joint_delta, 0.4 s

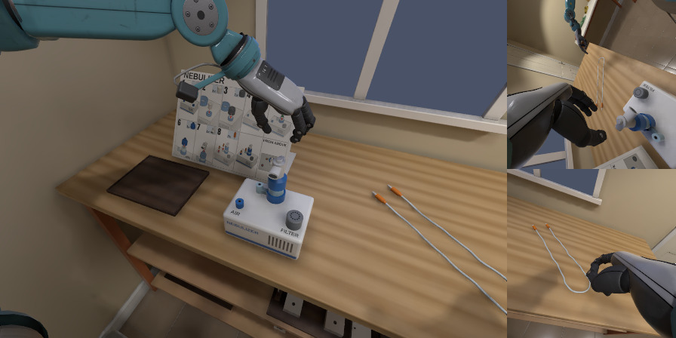R joints 57 110 -60 121 -83 41 -144, 384 -438 142, -2 37 -93, 96 -26 -12, 0, tips 33 78 94, 28 110 121, 5 40 64. L joints -42 133 62 108 123 -43 -46, 496 134 276, 40 1 -92, -4 100 0, 40, tips 15 -19 124, 23 -74 125, 6 -74 126. Torso joints 313. Base. Head 24 41. Camera 143 34 496, 69 31 -66, 41 -91 0

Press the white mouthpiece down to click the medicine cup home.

Rt500500500i500501500m500500500 L461518506460540473475485t500491500i500508500m500510500 B500500500
